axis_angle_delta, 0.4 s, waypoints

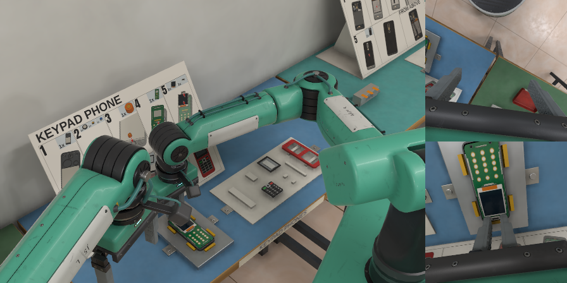R 546 -236 35, 0 0 -100, 33 94 0, 15. L 434 71 267, 0 0 -100, 0 100 0, 110. Camera 61 505 987, 35 -68 -64, -89 -46 0

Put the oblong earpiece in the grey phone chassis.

right position: 0.0 0.0 0.1; rotation: 0.85 0.11 -0.52 0.1; gripper: 2.0
left position: 0.0 0.0 0.0; rotation: -0.56 -0.71 -0.42 0.1
